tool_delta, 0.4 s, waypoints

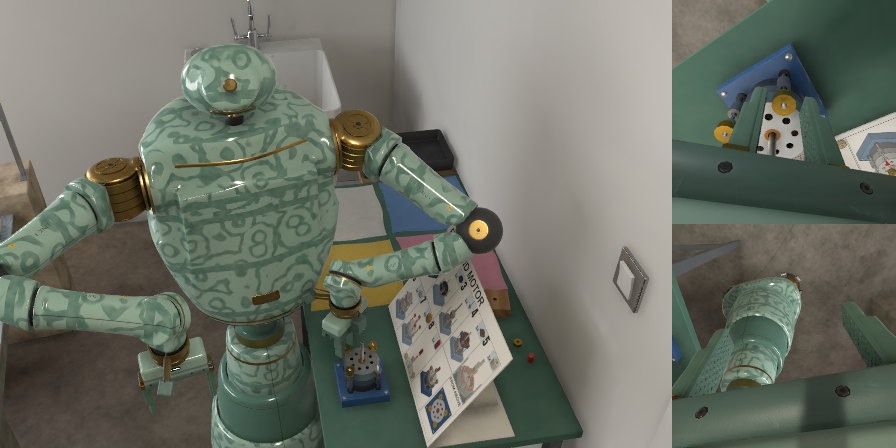R -304 1060 806, 1 100 1, -94 1 -33, 98. L -8 1228 1066, -1 100 1, 57 0 82, 31. Base. Camera 1335, -2 63 77, 100 2 0

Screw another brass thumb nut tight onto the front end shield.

R500500500 L500500500500500452500 B500500500
